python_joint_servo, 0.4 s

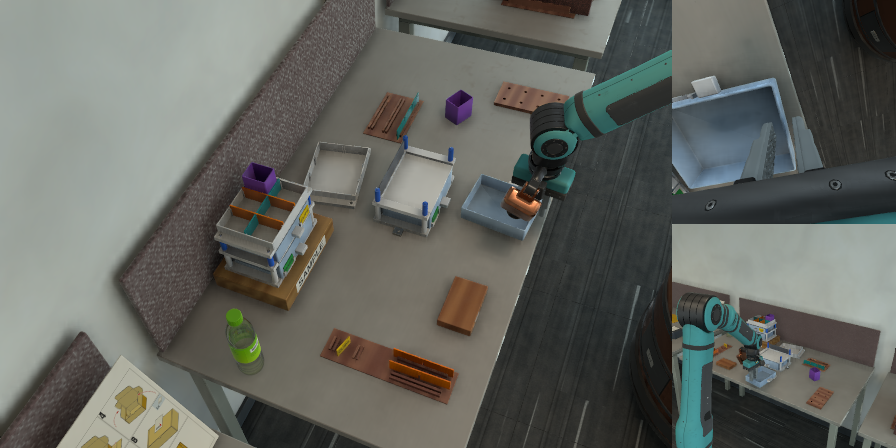R joints -36 8 121 0 50 -68, 529 345 686, 0 0 -100, -97 -25 0, 20. Camera 94 1246 1860, 48 -39 -78, -70 -71 -8
arm.servo_j([-0.636, 0.135, 2.120, -0.004, 0.881, -1.188])
arm.gripper.move(0.020)

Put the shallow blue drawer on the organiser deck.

arm.servo_j([-0.635, 0.154, 2.135, -0.004, 0.849, -1.190])
